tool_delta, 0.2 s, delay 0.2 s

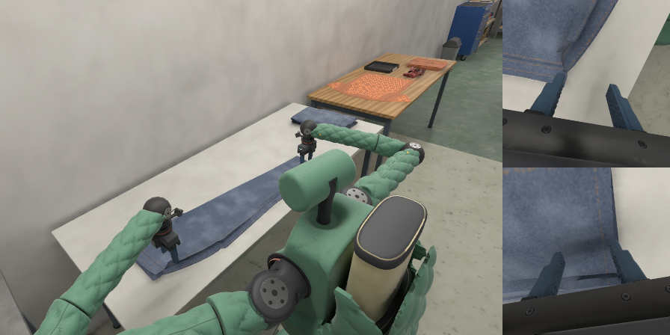R 265 918 1404, 0 100 0, 72 0 70, 61. L -331 837 711, -1 100 0, 74 1 -67, 57. Base. Camera 955, -3 56 83, 100 5 0

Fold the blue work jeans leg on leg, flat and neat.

R500499502500500500500 L500500500 B500500500
